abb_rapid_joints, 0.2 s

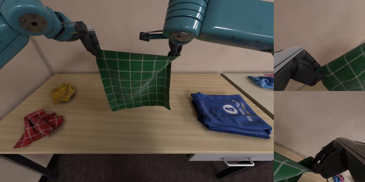R joints 120 28 -86 107 49 -108 91, 567 -148 1193, 39 -18 -90, 82 -38 43, 0, tips 17 41 123, 23 56 125, 4 55 124. L joints 97 42 -56 112 55 -86 61, 568 151 1192, 32 -19 -93, -94 3 -33, 0, tips 14 -45 122, 17 -54 125, 4 -49 123. Torso joints 277. Base. Head 0 40. Camera 165 0 1342, 77 0 -64, 0 -100 0
T_ROB_R: MoveAbsJ [119.7,27.7,-85.8,107.5,49.1,-108.3,91.3], vmax, fine, tool0;
T_ROB_R: g_MoveTo 0.0;
T_ROB_R: Set_thumb [17.5,40.9,122.9];
T_ROB_R: Set_index [22.9,55.9,125.4];
T_ROB_R: Set_middle [4.0,54.9,124.2];
T_ROB_L: MoveAbsJ [97.3,41.8,-55.6,111.9,55.2,-86.3,60.6], vmax, fine, tool0;
T_ROB_L: g_MoveTo 0.0;
T_ROB_L: Set_thumb [14.0,-44.7,122.3];
T_ROB_L: Set_index [17.0,-54.0,124.9];
T_ROB_L: Set_middle [3.9,-49.5,123.2];
Set_torso [277.0];
Set_base [0.0,0.0,0.0];
Set_head [-0.1,40.0];

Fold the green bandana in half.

T_ROB_R: MoveAbsJ [119.7,27.9,-85.5,107.6,49.0,-108.6,91.1], vmax, fine, tool0;
T_ROB_R: g_MoveTo 0.1;
T_ROB_R: Set_thumb [18.6,63.2,112.6];
T_ROB_R: Set_index [19.9,38.3,117.4];
T_ROB_R: Set_middle [4.4,47.8,120.5];
T_ROB_L: MoveAbsJ [97.4,41.9,-55.5,111.9,55.1,-86.4,60.6], vmax, fine, tool0;
T_ROB_L: Set_thumb [18.7,-65.7,112.4];
T_ROB_L: Set_index [20.1,-36.0,116.9];
T_ROB_L: Set_middle [4.7,-45.0,120.8];
Set_base [0.1,0.0,0.0];
